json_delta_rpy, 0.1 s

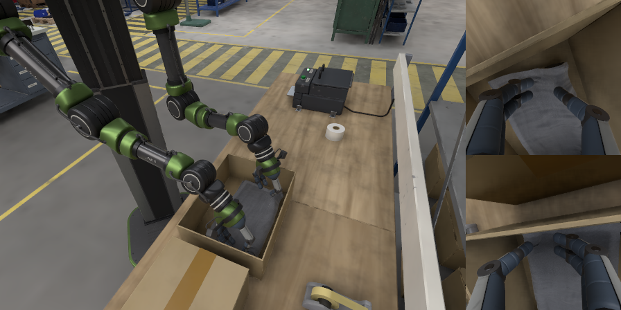R 629 248 914, 27 6 -96, -74 -63 -24, 31, tips 0 -25 145, 12 23 146, -12 24 147. L 469 424 915, -4 6 -100, 96 27 -3, 31, tips 0 25 145, 12 -23 147, -12 -24 147. Camera 975 139 1573, -72 23 -66, 35 94 -5

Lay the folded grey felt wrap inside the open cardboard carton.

{"right": {"position": {"x": -2.3, "y": -0.7, "z": 13.8}, "rotation": {"roll": -0.3, "pitch": 1.6, "yaw": -1.3}, "grip": 0.24}, "left": {"position": {"x": -1.0, "y": -2.0, "z": 13.7}, "rotation": {"roll": -0.1, "pitch": -0.8, "yaw": -0.2}, "grip": 0.24}}
